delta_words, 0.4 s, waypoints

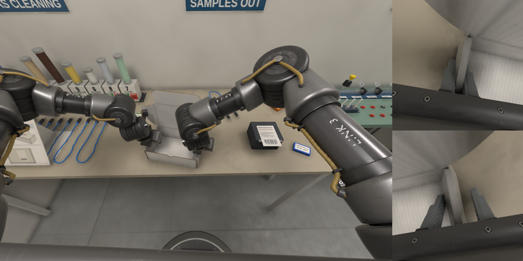R 20 561 393, 9 88 46, 98 0 -20, 45. L -186 567 436, 10 88 47, 98 0 -20, 9. Base. Head 2 49. Camera 593, 0 76 65, 100 0 0

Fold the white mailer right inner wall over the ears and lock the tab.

R down 2 away 2 tipaway 0 close 40 L left 1 down 14 tipnear 1 close 9 B500500500
